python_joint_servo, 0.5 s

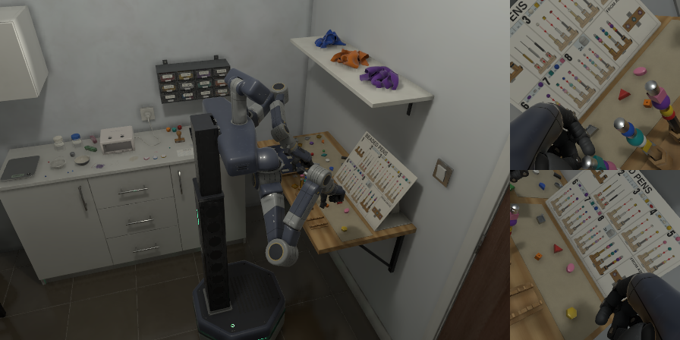R joints 91 63 -48 129 93 -101 -1, 320 -291 1066, 0 0 -100, 87 49 0, 13, tips 17 27 106, 18 66 108, 6 43 74, -10 40 66, -21 39 59. L joints 27 104 -93 133 61 -79 94, 345 32 1002, 0 0 -100, -95 30 0, 12, tips 17 -28 107, 17 -66 108, 7 -44 74, -10 -40 66, -21 -39 60. Torso joints 578. Base. Camera -297 -1358 2062, 23 79 -57, 96 -28 0
right.servo_j([1.595, 1.098, -0.844, 2.250, 1.617, -1.764, -0.021])
right.gripper.move(0.013)
right.move_thumb(0.017, 0.027, 0.106)
right.move_index(0.018, 0.066, 0.108)
right.move_middle(0.006, 0.043, 0.074)
right.move_ring(-0.010, 0.040, 0.066)
right.move_little(-0.021, 0.039, 0.059)
left.servo_j([0.476, 1.810, -1.619, 2.314, 1.056, -1.379, 1.647])
left.gripper.move(0.012)
left.move_thumb(0.017, -0.028, 0.107)
left.move_index(0.017, -0.066, 0.108)
left.move_middle(0.007, -0.044, 0.074)
left.move_ring(-0.010, -0.040, 0.066)
left.move_little(-0.021, -0.039, 0.060)
torso.move(0.578)
base.move(0.000, 0.000, 0.000)

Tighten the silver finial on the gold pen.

right.move_middle(0.006, 0.044, 0.073)
left.servo_j([0.470, 1.808, -1.623, 2.315, 1.051, -1.383, 1.653])
left.gripper.move(0.002)
left.move_thumb(0.017, -0.034, 0.107)
left.move_index(0.019, -0.056, 0.108)
left.move_ring(-0.010, -0.040, 0.065)
left.move_little(-0.021, -0.040, 0.060)
